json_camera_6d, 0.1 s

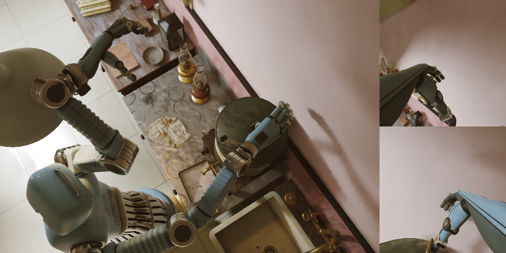R 303 -45 1193, 26 -37 89, 67 -60 -44, 102, tips 13 26 127, 25 144 127, 6 144 127, -11 145 122, -28 147 107. L -142 -196 854, 77 21 60, -19 98 -10, 108, tips 16 -23 126, 25 -155 127, 6 -155 127, -11 -156 122, -28 -156 103. Camera 1851, -5 -30 -95
{"right": {"position": [0.303, -0.045, 1.193], "rotation": [-0.698, -0.710, -0.089, 0.667, -0.601, -0.440], "gripper": 0.102, "thumb": [0.013, 0.026, 0.127], "index": [0.025, 0.144, 0.127], "middle": [0.006, 0.144, 0.127], "ring": [-0.011, 0.145, 0.122], "little": [-0.028, 0.147, 0.107]}, "left": {"position": [-0.142, -0.196, 0.854], "rotation": [0.612, 0.037, -0.790, -0.192, 0.976, -0.103], "gripper": 0.108, "thumb": [0.016, -0.023, 0.126], "index": [0.025, -0.155, 0.127], "middle": [0.006, -0.155, 0.127], "ring": [-0.011, -0.156, 0.122], "little": [-0.028, -0.156, 0.103]}}

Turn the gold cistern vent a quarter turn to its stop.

{"right": {"position": [0.301, -0.043, 1.180], "rotation": [-0.689, -0.717, -0.105, 0.676, -0.584, -0.449], "gripper": 0.082, "thumb": [0.016, 0.035, 0.127], "index": [0.025, 0.132, 0.127], "middle": [0.006, 0.132, 0.127], "ring": [-0.011, 0.133, 0.122], "little": [-0.028, 0.136, 0.106]}, "left": {"position": [-0.143, -0.200, 0.856], "rotation": [0.612, 0.034, -0.790, -0.190, 0.976, -0.105], "gripper": 0.108, "thumb": [0.016, -0.023, 0.126], "index": [0.025, -0.155, 0.127], "middle": [0.006, -0.155, 0.127], "ring": [-0.011, -0.156, 0.122], "little": [-0.028, -0.156, 0.103]}}
